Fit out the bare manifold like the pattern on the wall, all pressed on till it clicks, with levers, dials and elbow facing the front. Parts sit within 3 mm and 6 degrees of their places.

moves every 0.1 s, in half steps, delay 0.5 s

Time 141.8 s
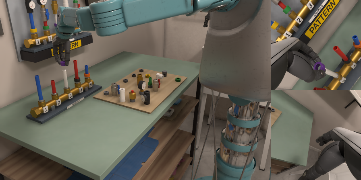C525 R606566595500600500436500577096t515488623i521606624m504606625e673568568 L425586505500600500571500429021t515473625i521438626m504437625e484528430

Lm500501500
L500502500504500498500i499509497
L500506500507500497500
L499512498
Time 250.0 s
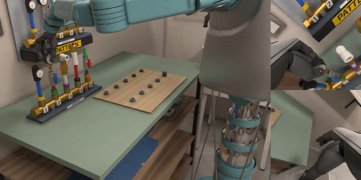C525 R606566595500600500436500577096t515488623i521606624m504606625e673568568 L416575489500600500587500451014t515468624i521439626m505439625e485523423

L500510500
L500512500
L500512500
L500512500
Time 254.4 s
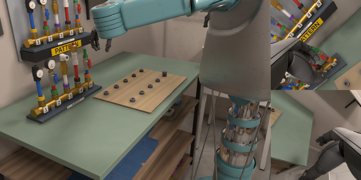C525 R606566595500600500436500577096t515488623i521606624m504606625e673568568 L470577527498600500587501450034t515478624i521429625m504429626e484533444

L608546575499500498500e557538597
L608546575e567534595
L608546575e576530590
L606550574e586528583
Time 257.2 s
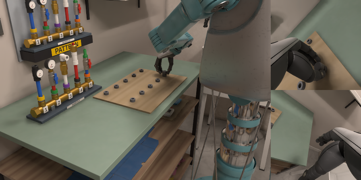C525 R606566595500600500436500577096t515488623i521606624m504606625e673568568 L539622575500600500587500450022t515473624i521436626m504436626e528559498

L502498499i500508498
L500482500t501487497i499508497
L494462496m501504498
L473438480i499509497e449478486
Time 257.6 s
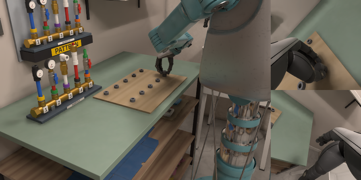C525 R606566595500600500436500577096t515488623i521606624m504606625e673568568 L539622575500600500587500451021t515475624i521438626m504441627e528559498

L446426459e421474469
L417430437t501486496e405476443
L400442423t501484496i500510497m500505498e402478422
L390450417t501483495i499511496m500506498e406474409
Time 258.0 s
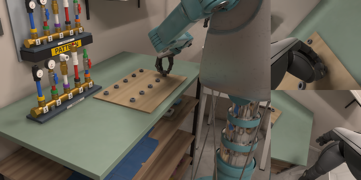C525 R606566595500600500436500577096t515488623i521606624m504606625e673568568 L539619575500600500587500450018t515473624i521440625m504441625e526558498

L389456415498500501500t501482495i499512496e416468402
L390458417e428464399
L390456417e437460395
L390456417e447456392
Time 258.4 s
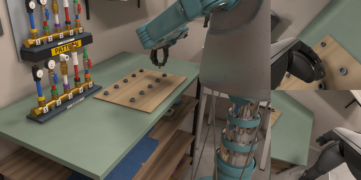C525 R606566595500600500436500577096t515488623i521606624m504606625e673569568 L526605565500600501587500450018t515473624i521440625m504441625e507553487

L390456417e458452392
R500500500 L391458419e469450393
L393458418e480450397
L392456416e489448401
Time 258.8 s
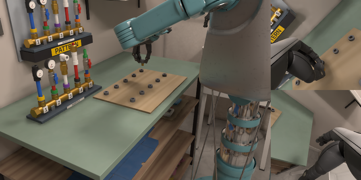C525 R606566595500600500436500577096t515488623i521606624m504606625e673568568 L503596548500600501587500450017t515473624i521440625m504441625e491545465

L390456417
L390456417
L390458417
L393456418
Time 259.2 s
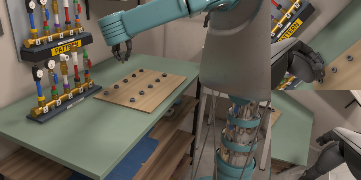C525 R606566595500600500436500577096t515488623i521606624m504606625e673568568 L480587530500600500587500450017t515473624i521440625m504441625e484535443

L393456418
L390456417
L390458417
L390460417
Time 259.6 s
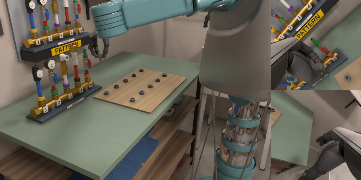C525 R606566595500600500436500577096t515488623i521606624m504606625e673569568 L457577512500600500587500450017t515473624i521440625m504441625e485525425

L393466418
L403486426
L419510436e491502519
L448526460e492502517
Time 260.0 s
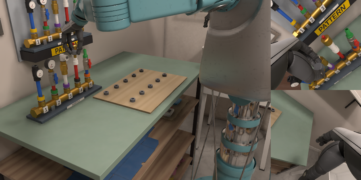C525 R606566595500600500436500577096t515488623i521606624m504606625e673569568 L433568494500600500587500450017t515473624i521440625m504441625e487520416

L476530482
L496522495t503482495
Lt502488497i499508497m500504498
hold
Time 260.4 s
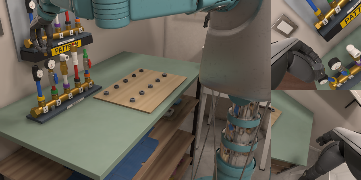C525 R606566595500600500436500577096t515488623i521606624m504606625e673568568 L412563478501600501587500450017t515473624i521440625m504441625e487519418

L500500500
Lt502485496i500510496m501505498
L500504500502500499500t502479494i500515495m501507497
L500510500504500500500t502478493
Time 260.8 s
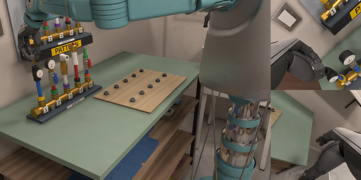C525 R606567595500600500436500577096t515488623i521606624m504606625e673568568 L407568474500600500587500450017t515473624i521440625m504441625e486520419

L500512500t502477493i498516495m500508497
L500512500502500499500i498515494
L500512500
L500512500
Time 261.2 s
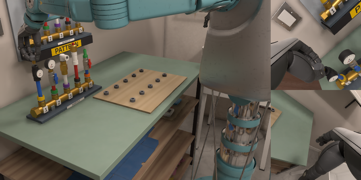C525 R606567595500600500436500577096t515488623i521606624m504606625e673568568 L407568474500600500587500450017t515473624i521440625m504441625e486520419

L500512500
L500512500
L500512500
L500510500
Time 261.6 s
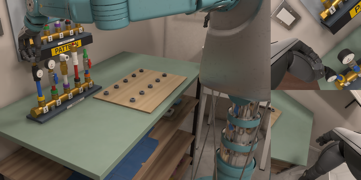C525 R606567595500600500436500577096t515488623i521606624m504606625e673568568 L407571474500600502587501450016t515472624i521441626m504441625e486520419

L502512499
L502516499t504474491i498517493m501509496
L502520499t504471489i498519492m501510496
L504524498t505468487i499521491m501511495
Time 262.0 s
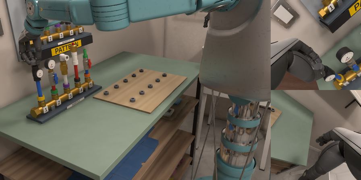C525 R606567595500600500436500577096t515488623i521606624m504606625e673568568 L407573474500600502587501450016t515473624i522441625m504441625e486521419

L504530498
L504534498t504469488
L502536499i492514493
L502540499
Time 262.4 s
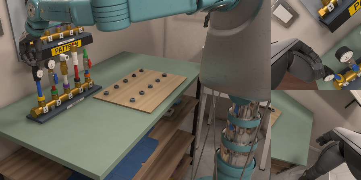C525 R606566595500600500436500577096t515488623i521606624m504606625e673568568 L407574474500600503587502450016t515472624i521441625m504441625e487521419

L504544498
L503548496
L503552496
L494506501499500498500
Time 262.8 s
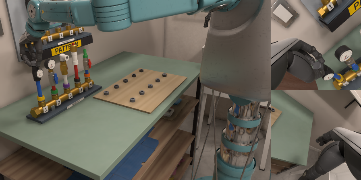C525 R606567595500600500436500577096t515488623i521606624m504606625e673568568 L408574474499600503587503451011t515470623i529447624m504439625e487522418

L493506499498500496500
L494508501
hold
hold
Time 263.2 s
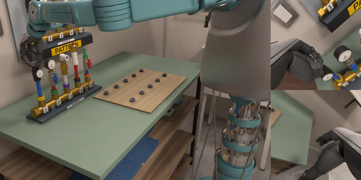C525 R607567595500600500436500577096t515488623i521606624m504606625e673568568 L408575474498600504587504451012t513469623i526445624m504438625e487522418

hold
L497508499496502497500t504475491m501512496
L497506499t501489497i497506498m500505498
L497504499499500498500t500501500i500499500m500499500
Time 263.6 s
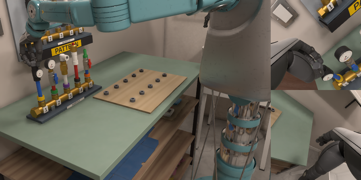C525 R606567595500600500436500577096t515488623i521606624m504606625e673569568 L408574474499600504587502451013t514469623i526445624m504438626e487522418

L497502499t500501500
L498490496t500501500i501498500m501498500
L504472494t500501500i501498500m500498500
L534454478t500503500i500495500m500495500
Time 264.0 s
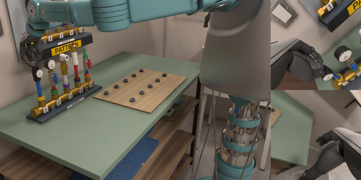C525 R606566595500600500436500577096t515488623i521606624m504606625e673568568 L408574474500600502587501450014t514470623i525445625m503439626e487522419

L570450461t501508500i499487500m500492500
L600468444t501505500i497488500
L614492437t501502501
L611508441i496498501m500499500
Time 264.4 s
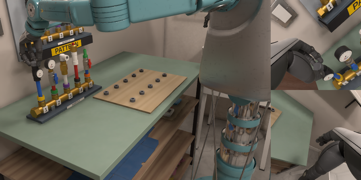C525 R605567595500600500436500577096t515488623i521606624m504606625e673568568 L408572474500600502587501450019t513473624i527441625m504436626e487521418

L597512448e567448435
L569510463i498500500
L543506478
L519504489
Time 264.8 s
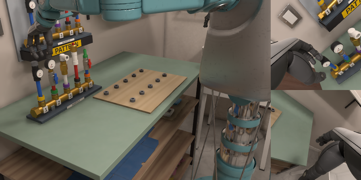C525 R606566595500600500436500577096t515488623i521606624m504606625e673568568 L426565463499600502587502450035t514478624i524429625m504428626e498509398

L507502497
L502502499
hold
hold
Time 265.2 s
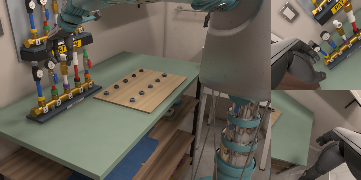C525 R606566595500600500436500577096t515488623i521606624m504606625e673568568 L442567455500600502587501450034t514478625i521429625m504428626e509501388

hold
hold
hold
hold
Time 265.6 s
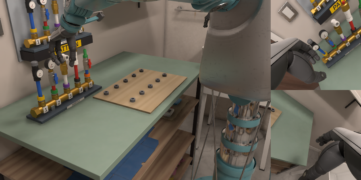C525 R606566595500600500436500577096t515488623i521606624m504606625e673568568 L443567454500600502587501450034t514478625i521429625m504428626e509501388

hold
hold
hold
hold
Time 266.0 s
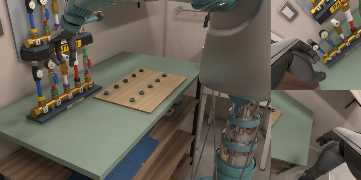C525 R606566595500600500436500577096t515488623i521606624m504606625e673568568 L443567454501600502587501450034t514478625i521429625m504428626e509501388

hold
hold
hold
hold
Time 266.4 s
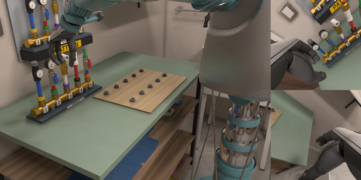C525 R606566595500600500436500577096t515488623i521606624m504606625e673568568 L443567454501600502587501450034t514478625i521429625m504428626e509501388

done
